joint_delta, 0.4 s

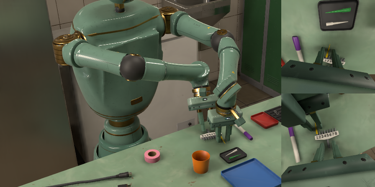R joints 101 -14 -112 78 -144 101 -90, 505 86 867, 48 -21 -85, -41 -91 0, 24. L joints 97 10 -102 57 128 -100 54, 586 84 865, -10 4 -99, -41 -91 0, 24. Torso joints 276. Camera 1418 -772 1695, -75 47 -47, 57 82 -8

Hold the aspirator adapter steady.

R496499497498498496502500 L496500499500494505501500
